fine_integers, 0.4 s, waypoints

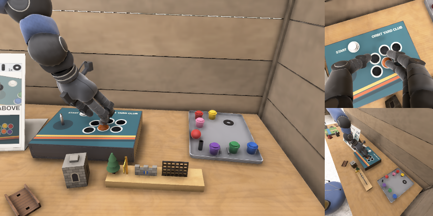R 432 -723 97, 20 -43 -88, -92 -40 -1, 39, tips 0 -32 177, 15 30 178, -15 29 176. Base. Camera -149 -472 443, 65 -60 -47, -67 -75 3
43234,-72294,9698,23545,-15451,6076,3914,0,-3184,17663,1517,3038,17782,-1517,2922,17634,0,0,0

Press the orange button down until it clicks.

43231,-72341,9355,23586,-15483,6113,4154,0,-3284,17663,1517,3049,17775,-1517,3240,17927,-2,5,6
